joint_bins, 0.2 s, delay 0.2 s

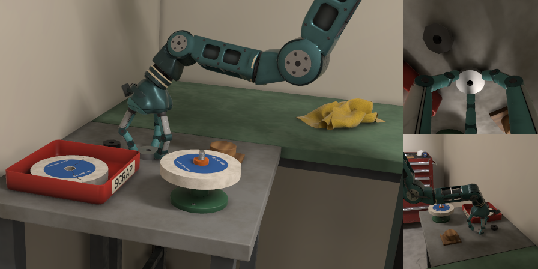R joints 22 15 81 26 -65 138, 506 -123 16, 0 0 -100, -96 -27 0, 47, tips 0 -33 151, 27 16 151, -27 15 151. Torso joints 791. Base. Camera 365 1029 434, 2 -95 -31, -100 -4 6

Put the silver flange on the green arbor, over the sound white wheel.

124 123 155 127 107 132 55 128 128 128 129 128 129 127 128 129 128 128 128 128
